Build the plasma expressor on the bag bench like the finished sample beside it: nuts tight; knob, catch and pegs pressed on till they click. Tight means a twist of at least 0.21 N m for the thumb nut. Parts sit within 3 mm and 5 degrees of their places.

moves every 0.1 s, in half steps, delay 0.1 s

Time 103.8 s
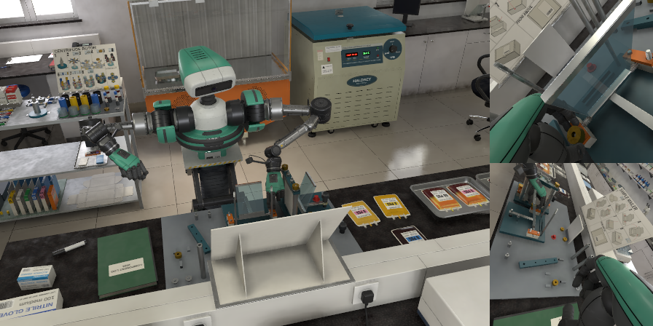C532 R387721578501600500595499470016t517525606i517569608m506543574r490540566l478539560e327702651 L516777611504600499503501600025t516474625i524433625m507434626r490457556l478458551e576709692

Lr500502506l501502505
Lt499500500r500501504l500501504
Lr500503504l501501506
Lr500502503
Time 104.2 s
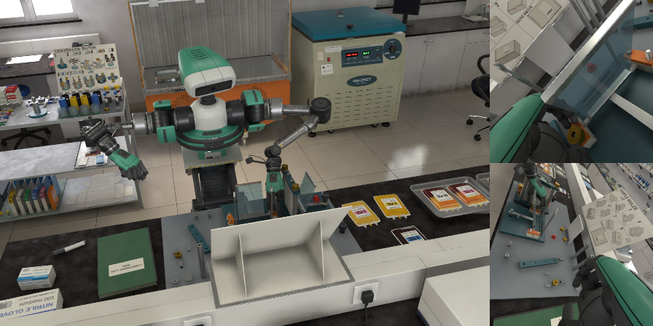C532 R387721578501600500595499470016t517525606i517569608m506543574r490540566l478539560e327702651 L516777611504600499503501600034t516478625i524429625m507429626r490459560l478460555e576709692

Lr500501503l501501504
Lr500500502l500500502
Lr500500502l500500501
Lr500499502
Rt500499501i500501502m500500501
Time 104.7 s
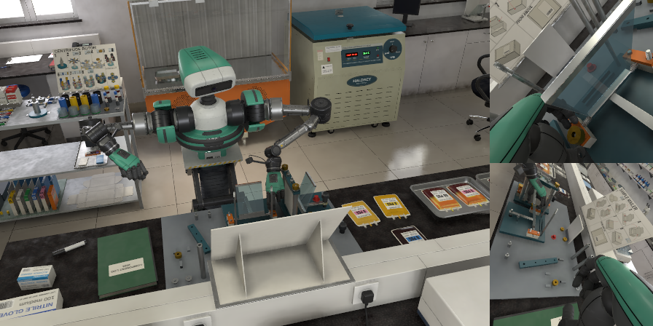C532 R387721578501600500595499470016t517525606i517569608m506543574r490540566l478539560e327702651 L516777611504600499503501600033t515478625i524429625m507429626r490461565l479461559e576709692

Rt501494509i500508511m499501512 L500500500
Rt500481517i501522517m498512533
Rt499470516i504531514m499541547
Rt500471508i505524506m501555538
Rt498481500i506511500m502549517
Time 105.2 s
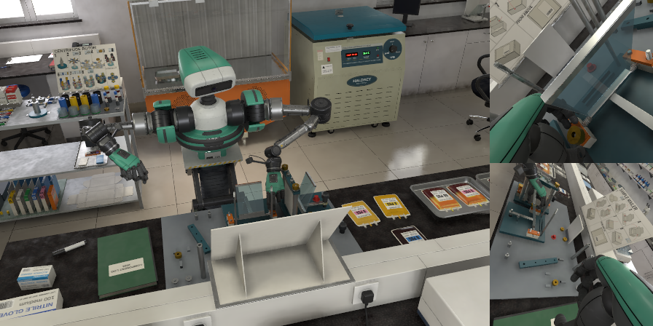C532 R387721578501600500595499470051t518507623i518592625m505555608r490540566l478539560e327702651 L516777611504600499503501600033t515478625i524429625m507429626r490460566l479461559e576709692

Rt498491498i504505499m502528502
hold
hold
R514520491500510500500t500505501i500496500m500493500
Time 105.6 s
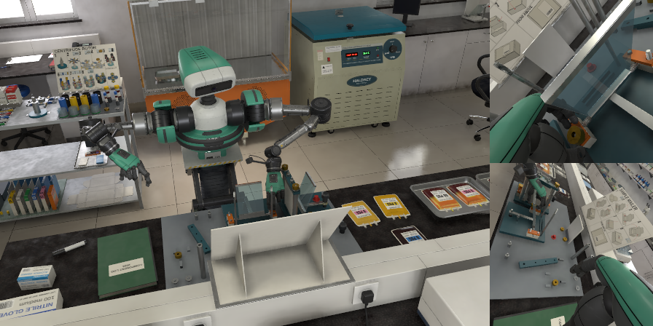C532 R387721578501600500595499470096t515488623i524603625m506605625r490540566l478539560e327702651 L516777611504600499503501600033t515478625i524429625m507429626r490460566l479461559e576709692

R528542481500524500500t500511501i500489500m500488500
R540564471500540500500t500516501i500490500m500488500
R546570468500554500500t500513500i500494499m500488500
R549574467500562500500t500512500i500493499m500488500
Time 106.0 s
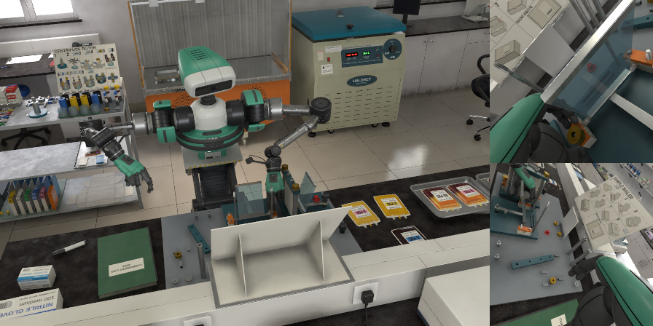C532 R392728575500600501590500456081t515498624i524593626m506595625r490540566l478539560e327703651 L516777611504600499503501600033t515478625i524429625m507429626r490460566l479461559e576709692

R549570467498566499500t500513500i500489500m500488500
R545566469498566499500t500513500i500489500m500488500
R544564471498566499500t500504500i500488500m500495500
R542562472498568499500t500502500i500495500m500495500e523478460
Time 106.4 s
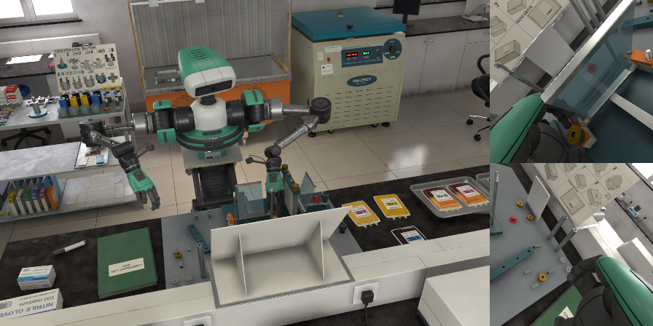C532 R401742569501600501563500422052t515514624i524583626m506580625r490540566l478539560e328703648 L516777611504600499503501600033t515478625i524429625m507429626r490460566l479461559e576709692

R542562472498568499500t500502500i500495500m500497500e535468446
R540560471497568501500
R540562471499566502500t500502500
R540566471500568500500t500506499i500496499m500496499r500500498l501500498
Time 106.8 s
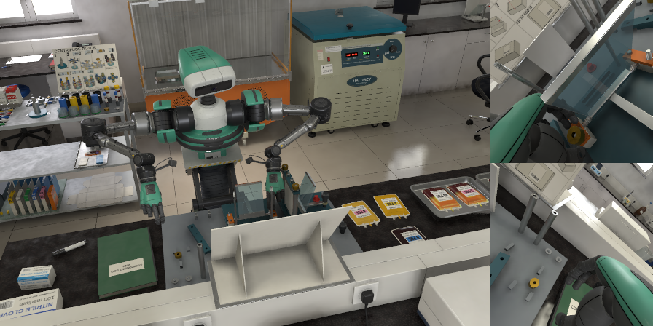C532 R409755563501600501522501403043t515517624i523575626m506575625r490540566l478539560e334698638 L516776611504600499503501600033t515478625i524429625m507429626r490460566l479461559e576709692

R542568472500568500500t500501500i501500500m500499500r499500500l501500500e584480417
R542572472498566499500i500501500m500501500
R539576473497564501500r500500501l500500501
R534576477498556499500
